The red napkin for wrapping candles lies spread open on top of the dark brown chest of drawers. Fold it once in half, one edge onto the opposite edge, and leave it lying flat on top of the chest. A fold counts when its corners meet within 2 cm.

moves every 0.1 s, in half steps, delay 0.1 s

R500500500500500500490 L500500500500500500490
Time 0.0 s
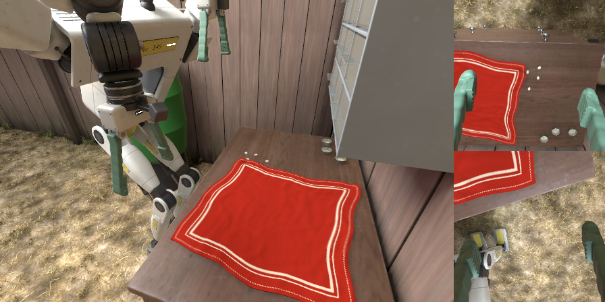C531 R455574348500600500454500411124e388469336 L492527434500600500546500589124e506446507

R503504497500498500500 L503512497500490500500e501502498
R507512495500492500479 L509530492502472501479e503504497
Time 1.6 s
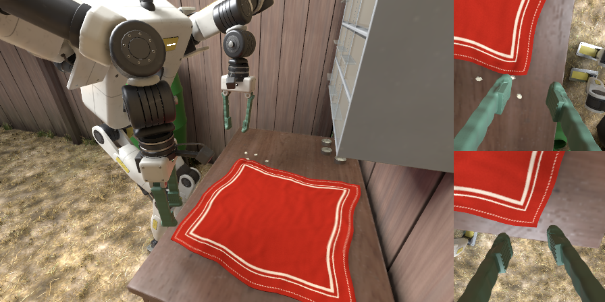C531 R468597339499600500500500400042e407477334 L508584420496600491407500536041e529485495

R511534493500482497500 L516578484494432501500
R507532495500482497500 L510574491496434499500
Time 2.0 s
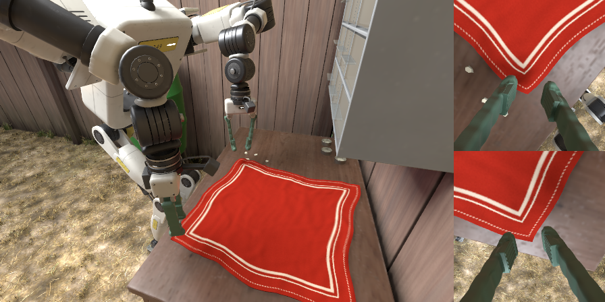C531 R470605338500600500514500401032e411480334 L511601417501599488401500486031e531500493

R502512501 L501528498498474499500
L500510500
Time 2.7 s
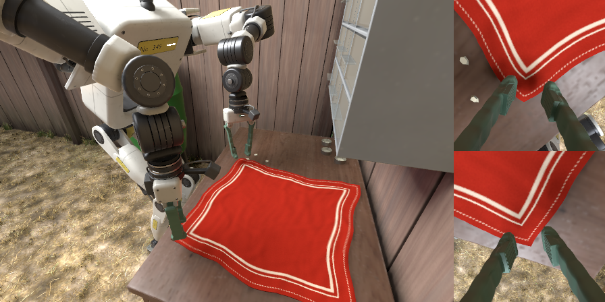C531 R470607338500600500518500402032e413482333 L511607417504599487405500469031e532506492

R499530502 L501530498
R499538502 L498538499
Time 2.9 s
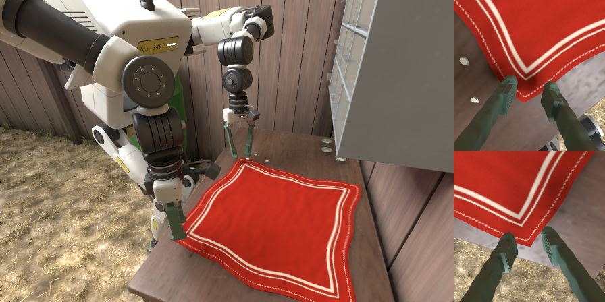C531 R470608338500600500518500402032e413482333 L511608417504599487405500469031e532507491

R500532500 L500532500
R501520498 L500520500
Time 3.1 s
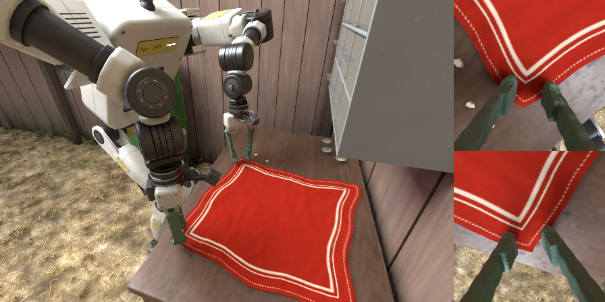C531 R470612338500600500518500402032e415485333 L511612417504599487405500469031e531510491

R500512500500500500490 L500514500498500499490
R500508503 L498508499
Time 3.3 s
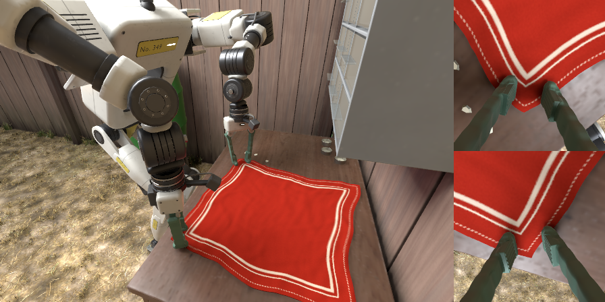C531 R470615338500600500518500402032e416486333 L511614417504599487405500469031e531512491

R502508504500500500490 L498510496500500500490
R502508504500500500490 L498510493e497514495
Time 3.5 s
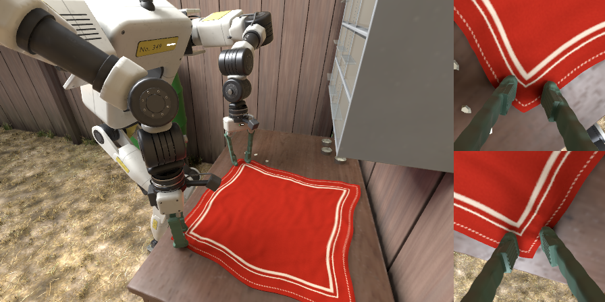C531 R470615338500600500518500402023e416486333 L511614417505599486405500469031e531512490

R503508505500500500490 L498510493502500501490e498522499
R503508505500500500493 L498510493500500500490e498518499
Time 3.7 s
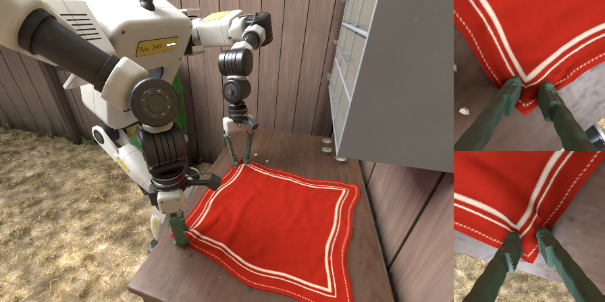C531 R471615339500600500518500402014e416486333 L511615416505599487405500469021e531513490

R503508505500500500495 L498510496500500500493e497510495
R502506504 L498510496500500500494e498508499
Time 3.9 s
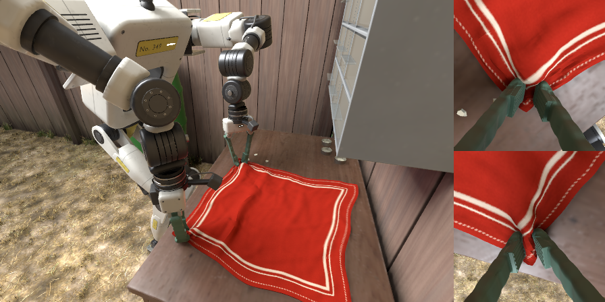C531 R471616340500600500518500402004e417486333 L510615416505599487405500469011e531514490

R500504503500498500495 L500506497
R500494500 L501494498
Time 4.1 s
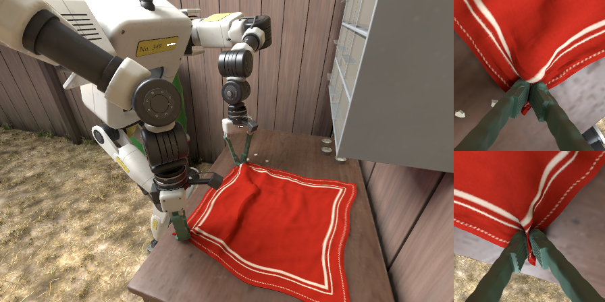C531 R471616340501600500518500402003e417486333 L510615415505599487405500469002e530515489

R498476499 L500476500
R498454499 L500456500
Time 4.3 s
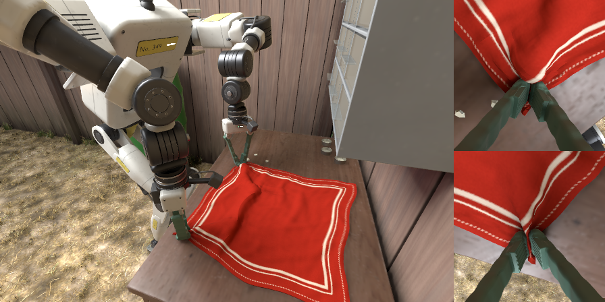C531 R471615340500600500519500402002e417486333 L510615415504599487405500469002e530514489

R500440500 L499440502e499446504
R499452502 L499452502e496446502
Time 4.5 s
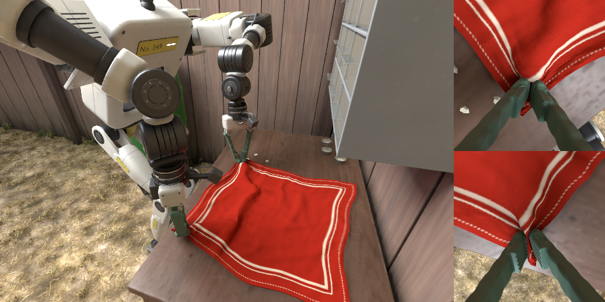C531 R471611340501600500519500402002e415483333 L510610415505599487405500469002e531512490

L500480500e496470499
hold
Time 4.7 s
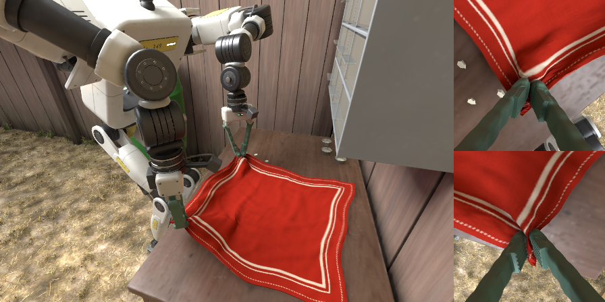C531 R471604340501600500519499402002e413480334 L510604415505599486405500469002e530505490

R501502498
L500500500
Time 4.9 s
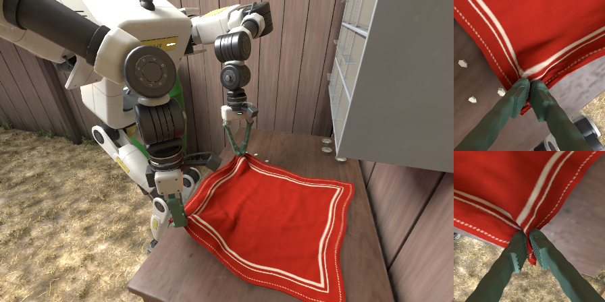C531 R471604340500600500519500402002e413480334 L510604415505599487405500469002e530504490

R500486500 L499486502
R500460500e495492503 L500460500497500500500e501462508
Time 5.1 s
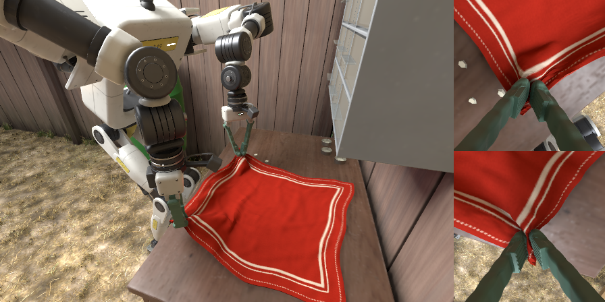C531 R471605340500600500519500402002e413480334 L510604415504599487405500469002e530504490

R500434500e475468508 L500436500e498436514
R499416502498500499500 L502416501496502499500e497434519
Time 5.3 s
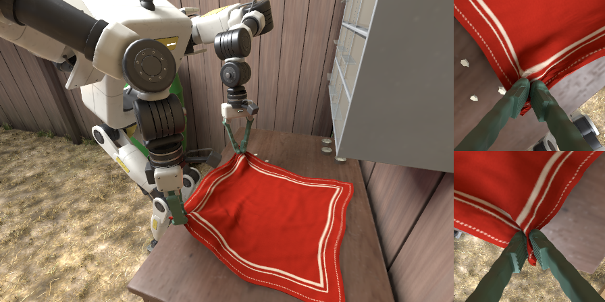C531 R471600340500600500519500402002e411478334 L510600415504599486405500469002e530501491

R499406502497500497500 L500406503494502498500e500436526
R503402500498500496500 L503398500493500499500e490418528
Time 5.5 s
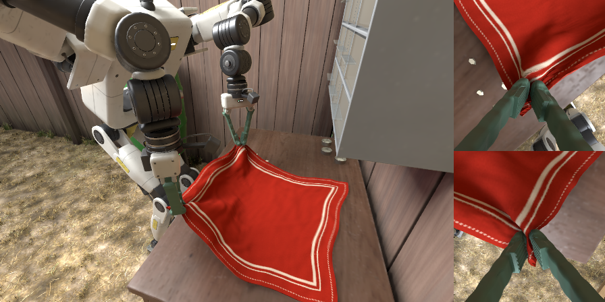C531 R471591340501600499519499402002e408473336 L510591415505599484405500470002e530493493

R503402500500500497500 L501400498494500501500e485420527
R503400497498500499500 L501396498494502498500e485430527
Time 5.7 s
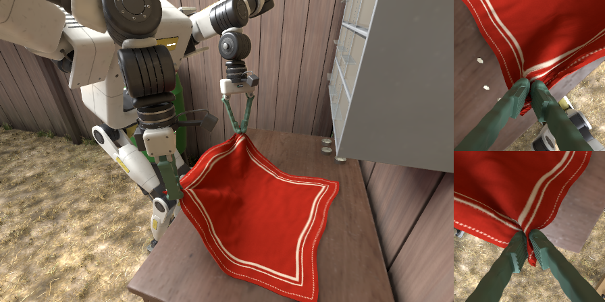C531 R471580340503600498519498402002e403468338 L510580415505598481405500470002e529484496

R503400497497500497500 L503396497491502498500e489440529
R503400500495500496500 L504398498491500498500
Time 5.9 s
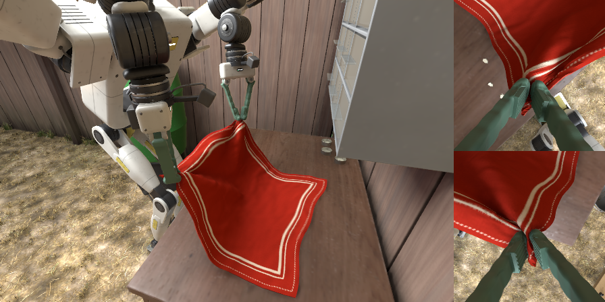C531 R472572340504600498519497402002e400463340 L510571415506598480405499470002e527476499

R503400500497500495500 L503400500491500498500
R504402498498500496500 L503400500491500498500
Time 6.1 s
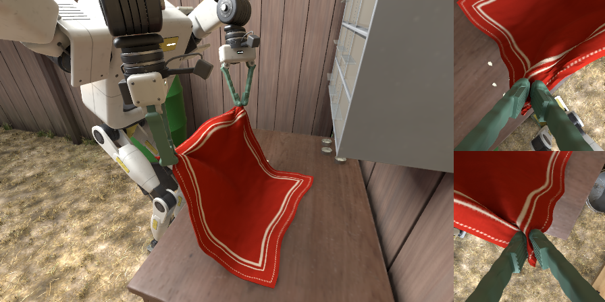C531 R472558340506600496519495402002e396458343 L511557415507597475404499471002e526470503

R501404498498500496500 L501402498493500496500
R497404500497502495500 L498402499493500496500
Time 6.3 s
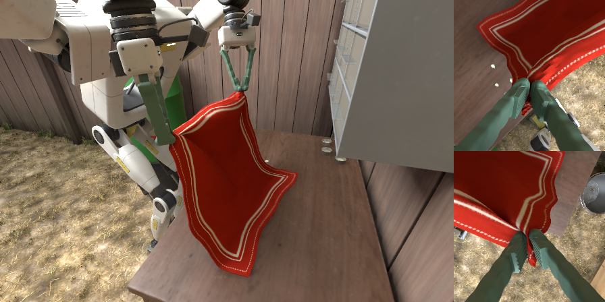C531 R472547340509600496519494402002e393454346 L511546415508596472404499471002e525465506

R492406504495502493500 L492404504491500495500
R489410507495500493500 L488406508491500495500e474450531
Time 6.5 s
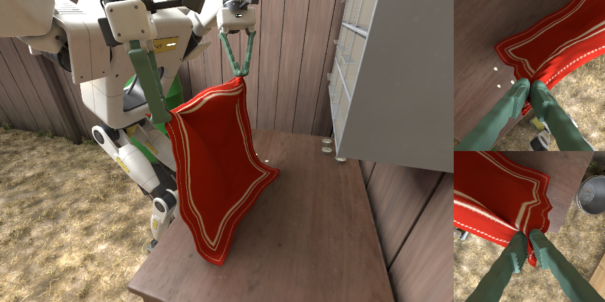C531 R472536340511599495518493402002e390450350 L511535414509595469404500471002e523460509

R489422507497500495500 L488420505491500495500e474456528
R495444503497500495500 L496442502494500495500
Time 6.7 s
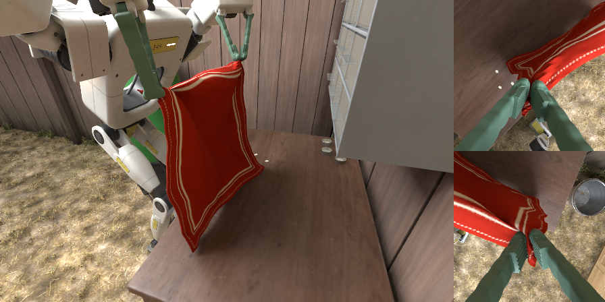C531 R471526340514599493518490402002e386446353 L509524415511593465404500471002e520454513

R507482495497500495500 L507480495495500493500
R521530487497500495500 L521530487496498492500
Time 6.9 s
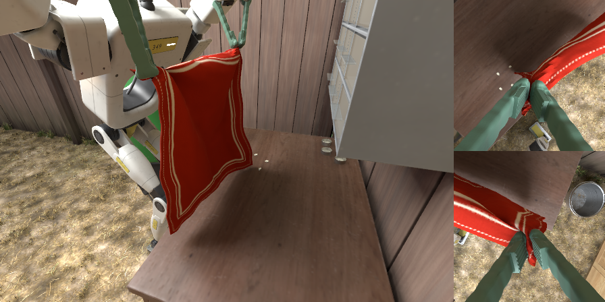C531 R470519341516598491517489402002e384444356 L509517416513592463404502471002e517451515

R538566479495500493500 L537568481496496492500
R547580474496500492500 L547580474496496489500
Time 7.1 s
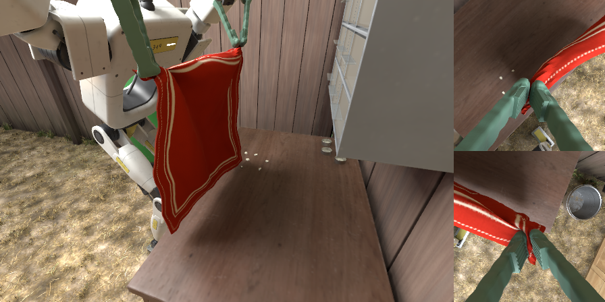C531 R472521340518598490517487402002e385445354 L511519415516591462405504470002e518452514

R553576474496498492500 L553574474497496487500
R554560472496498489500 L553560471497496487500
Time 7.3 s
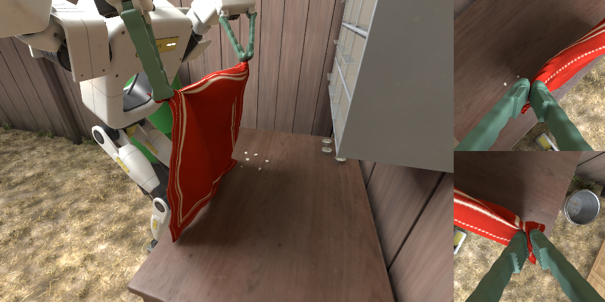C531 R477530337520597489517485402002e387449350 L516528412520590461405508468002e521456512

R556548471495500488500 L554548472496496486500
R556544471495500488500 L554546472496496486500
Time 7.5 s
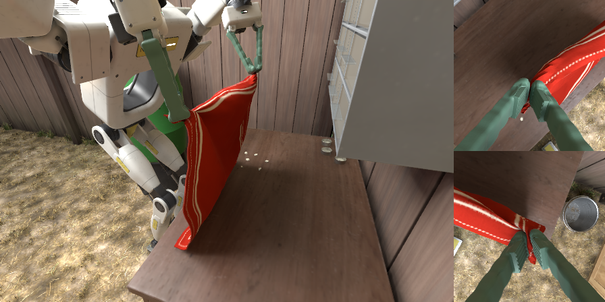C531 R483537334523597488517484403002e391452348 L522535409525588461406512467002e522460509

R558548470495500488500 L558548470496496486500
R561554467495500488500 L561554470496496486500
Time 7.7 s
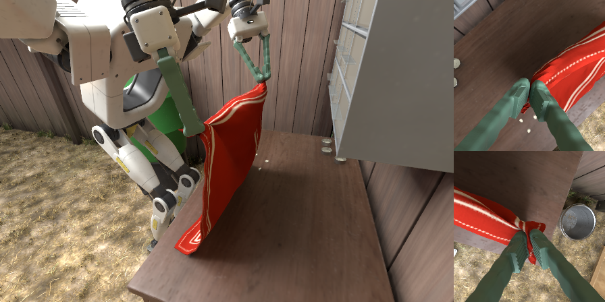C531 R489542331527595486516481403002e395455346 L528540406530587460408516465002e523463506

R561562467493500489500 L560562469496496486500
R558566470493500489500 L558566470496496483500
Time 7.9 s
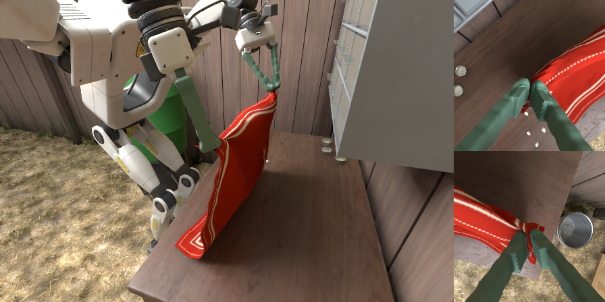C531 R496548328531594484515479403002e400458344 L535546402535584459409520464001e524467503

R554568472495500488500 L554568472494496485500
R551568473495500488500 L550566474496494486500
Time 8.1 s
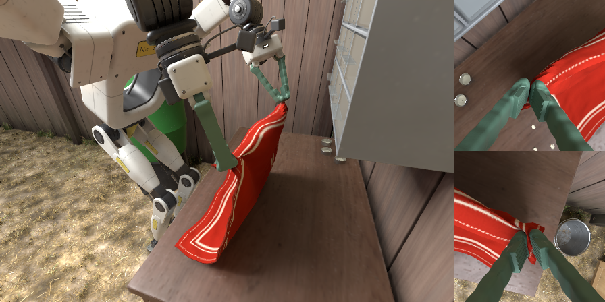C531 R502556324534593482515476404002e405461342 L541554399540582459411525462001e525472500

R550564474493500489500 L547564474496496486500e507556470
R546560476495500491500 L543560476496498489500e518572478
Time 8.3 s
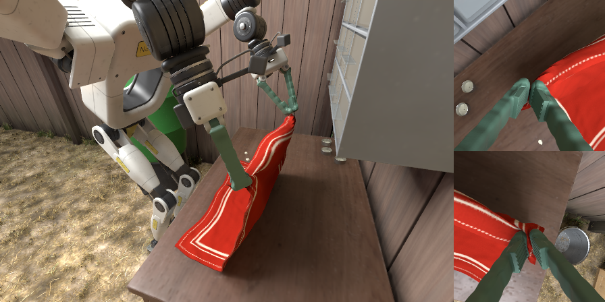C531 R508563321537591481513474404002e409466340 L547561396545579459413529460001e526477496

R541554479 L542554480498498493500e520576483
R535546483e535538493 L537546484501498496500e516566484
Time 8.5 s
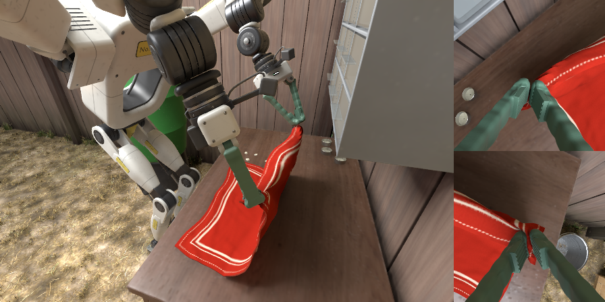C531 R512569319539590479513472405002e414470339 L551566394548577458414531459001e528485494

R527532486e526534493 L524534486501498498500e509548489
R511516493e512520495 L511516493
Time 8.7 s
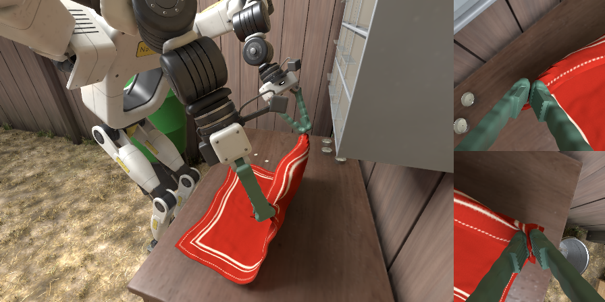C531 R517575317541589479512472405002e418474338 L556573391550576459415533458001e529493492

hold
L499498502
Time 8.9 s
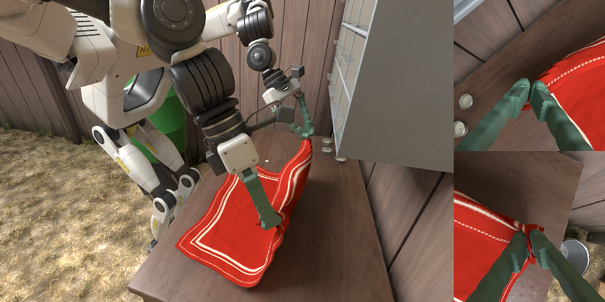C531 R519578316541589479512472405002e419477338 L558576390550576460416533458001e529496491

hold
hold
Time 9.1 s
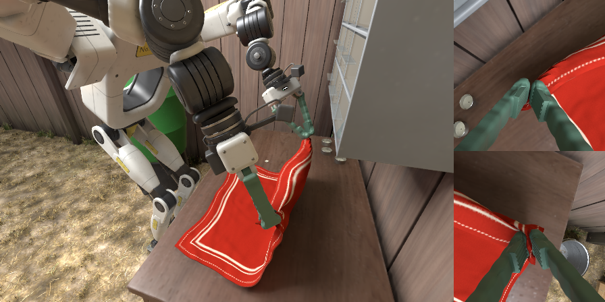C531 R519577316541589479512471405002e419477338 L558575390551576460416534458001e529495491

hold
R501500498
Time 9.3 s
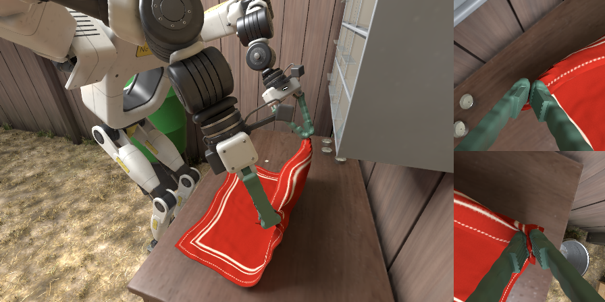C531 R519577316541589479512471405002e419477338 L558575390550576460416533458001e529495491

L498500499
R500500500
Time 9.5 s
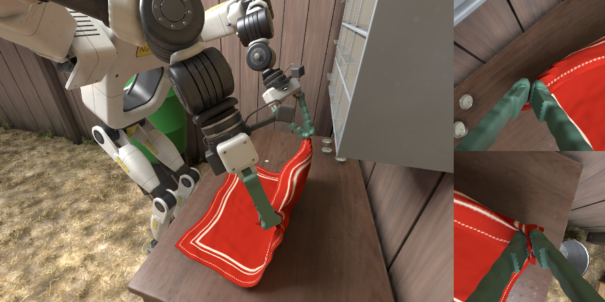C531 R519577316541589479512472405002e419477338 L558575390550576460416533458001e529495491

hold
hold
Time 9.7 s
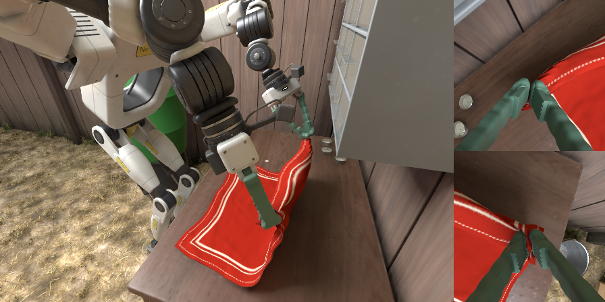C531 R519578316541589479512472405002e419477338 L558575390550576459416533458001e529496491

hold
R496496502 L481484510
R493494505 L463468519
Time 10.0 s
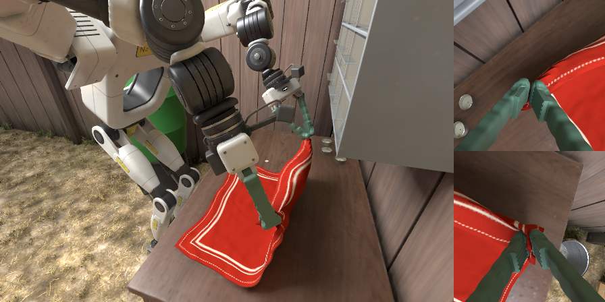C531 R519578316541589479512472405002e419477338 L558575390550576459416533458001e529496491

R492492506 L458460522
R488494508 L458468522
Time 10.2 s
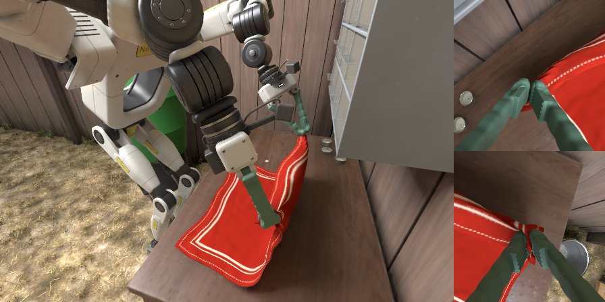C531 R518577316541589479512472405002e418476337 L554572392550576459416533458001e529493492

R466504516502500507500 L455506523505500507500
R441516524507500514500 L451544522510502513500
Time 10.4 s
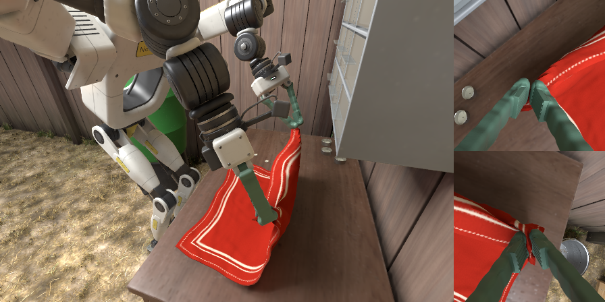C531 R517576317541589479512471405002e417476337 L549568395551576459416533458001e529490493

R426528530509500518500 L438560524514502517500e496520486
R421536533512500520500 L426558530516502521500e487498484
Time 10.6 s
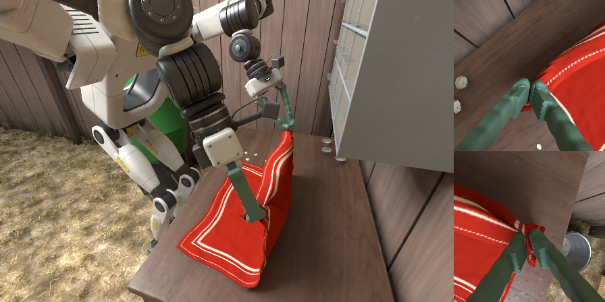C531 R511578320537591480513474404002e414475337 L544573397547580461414531460001e530492493

R419542534512500520500 L417556535516504524500e489494488
R421548533511500522500 L417552535516504524500
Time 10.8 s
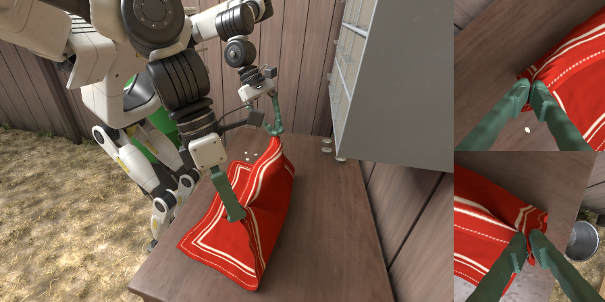C531 R502582323530594484515479403002e412475336 L535579400540585466411526462001e528492491

R429556529511500522500 L422556534516502524500
R434564526511500522500 L428564534516502524500
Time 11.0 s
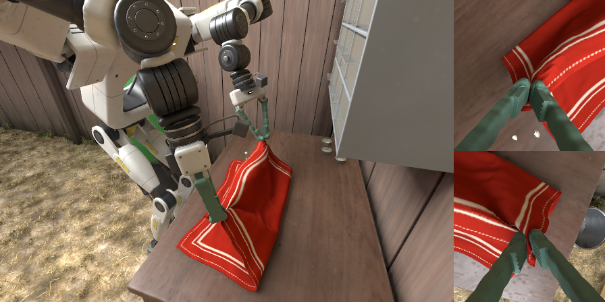C531 R493587327523597488517484403002e410476335 L526585404532590470409521465001e528493490

R438570521510500519500e508512496 L433574530515504523500e508556494
R442574520510500516500e509532489 L439578527512504520500e509576495
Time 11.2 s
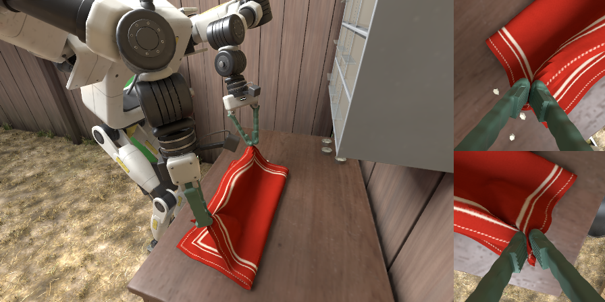C531 R486594330515598492518489402002e411478334 L518592408523594476407514466001e528497489

R455570517507500514500 L452574523510502516500e507580495
R468566510505500512500 L469570516508502515500e504570498
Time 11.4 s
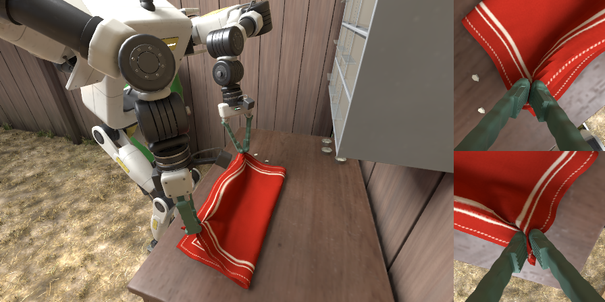C531 R479602332509599495518494402002e412481333 L511601411516597480406509468001e529505488

R482554506505500509500 L481558510508502515500
R491540505505500509500 L491542508508500512500
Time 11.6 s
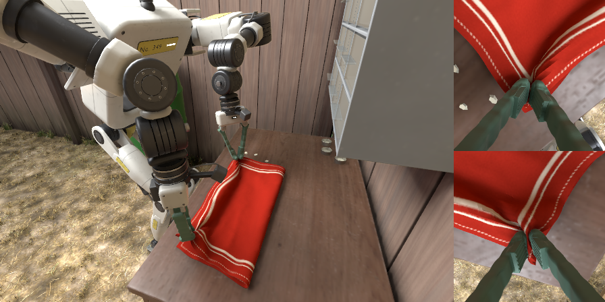C531 R475609333504600498518497402002e414485333 L507609413510598483405504469001e529513488

R495520503 L495522503505500507500
R497506500
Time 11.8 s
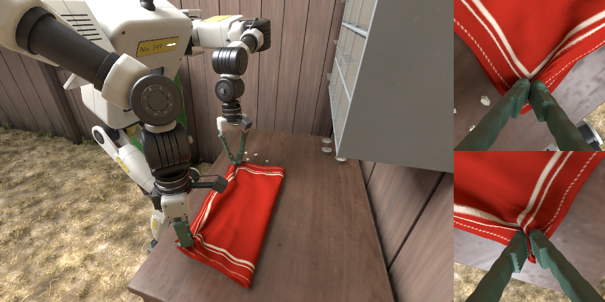C531 R474614334501600500518500402002e417487333 L506614414505599486405501469001e529517488

hold
L500500500
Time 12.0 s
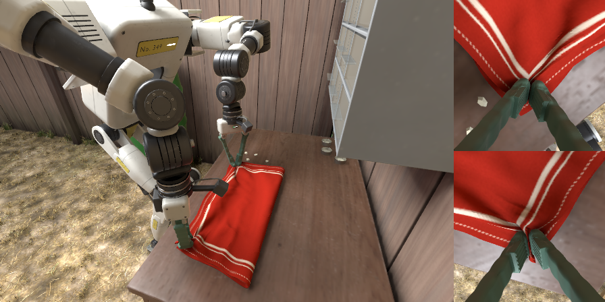C531 R474615334500600500518500402002e418488333 L506615414504599487405500469001e529517488

hold
hold
